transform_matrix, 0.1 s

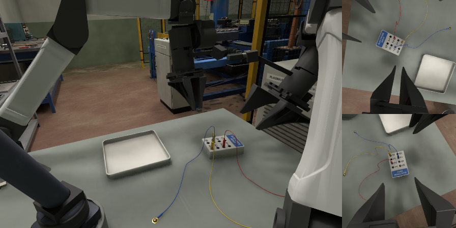R 370 -196 91, -27 44 -86, 80 60 6, 75. L 344 -66 112, -18 -22 -96, -79 61 1, 16. Camera -100 -234 313, 79 44 -43, 47 -88 -4
right matrix: -0.543 0.795 -0.270 0.370 0.664 0.603 0.442 -0.196 0.515 0.061 -0.855 0.091; gripper: 0.075
left matrix: -0.580 -0.794 -0.182 0.344 -0.763 0.608 -0.218 -0.066 0.284 0.012 -0.959 0.112; gripper: 0.016

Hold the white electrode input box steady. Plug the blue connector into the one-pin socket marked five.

right matrix: -0.499 0.823 -0.272 0.372 0.682 0.566 0.464 -0.192 0.535 0.046 -0.843 0.090
left matrix: -0.528 -0.829 -0.184 0.342 -0.798 0.558 -0.229 -0.077 0.292 0.026 -0.956 0.113
